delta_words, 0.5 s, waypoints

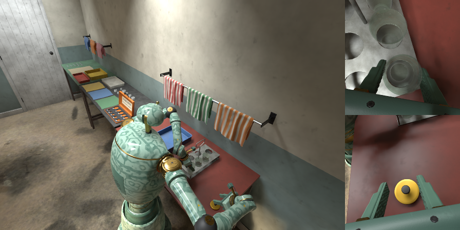R 297 995 605, -45 71 55, 78 0 63, 50. L 160 1006 861, 49 87 10, 19 1 -98, 57. Base. Camera 1084, 1 55 84, 100 -2 0

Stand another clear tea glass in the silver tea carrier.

R right 0 L up 6 open 15 B500500500
